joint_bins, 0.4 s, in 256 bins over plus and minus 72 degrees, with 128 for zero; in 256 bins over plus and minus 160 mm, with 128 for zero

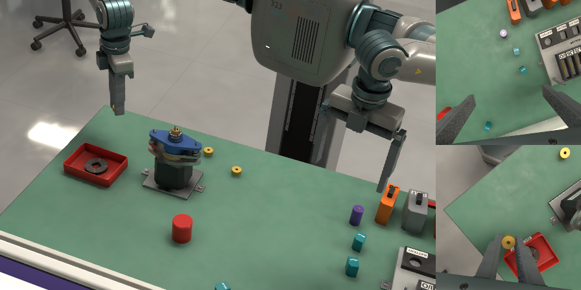R joints 113 46 -110 112 -76 82 -86, 557 -249 124, 0 0 -100, 53 85 0, 25. L joints 119 54 -98 96 108 -103 42, 582 370 266, 0 0 -100, 0 100 0, 128. Torso joints 614. Camera 1545 633 1051, -68 -40 -62, -56 83 8

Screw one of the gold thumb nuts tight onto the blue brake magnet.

127 111 141 117 134 137 60 33 128 128 128 128 128 128 128 255 128
